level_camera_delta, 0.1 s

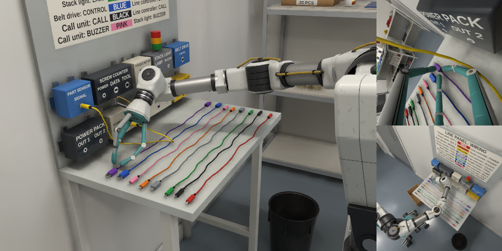R -236 553 995, -36 65 -68, 30 76 57, 18, tips 0 -15 199, 13 8 200, -13 7 200. Base. Camera 584, -2 41 91, 100 4 0

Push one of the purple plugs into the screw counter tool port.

R498503488500500500501t500500500i500500500m500500500 B500500500
